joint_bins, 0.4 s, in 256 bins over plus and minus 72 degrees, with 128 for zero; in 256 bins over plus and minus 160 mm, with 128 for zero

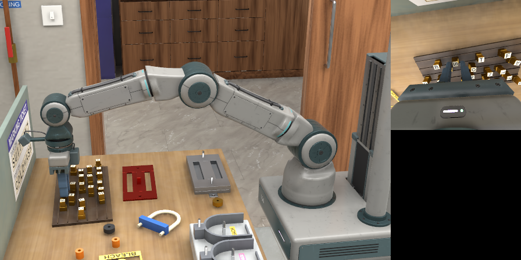R joints -5 54 -7 50 5 76 2, 736 26 43, 0 -1 -100, -4 -100 1, 21. Torso joints 429. Base. Camera 578 1313 737, -13 -91 -39, -99 14 0

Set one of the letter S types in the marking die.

128 128 128 129 128 127 128 49 128 128 128 128
